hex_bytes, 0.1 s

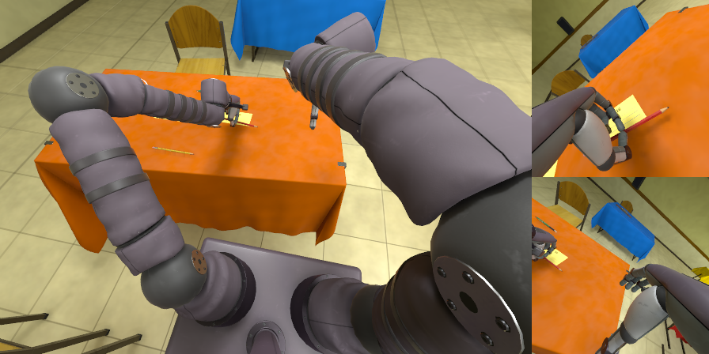R 136 419 476, 0 100 0, 19 0 98, 114, tips 15 -24 137, 21 109 141, 4 109 141, -13 110 136, -28 111 118. L -124 664 668, 0 100 -1, -18 0 -98, 0, tips 17 -31 122, 18 -46 123, 7 -38 66, -9 -37 58, -23 -35 53. Camera 696, 0 86 52, 100 0 0

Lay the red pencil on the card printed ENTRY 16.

8008008008008008000008008008008008008008008008008008008008008008007CD77085A800800800FFD800800800800800800800800800800800800800800800
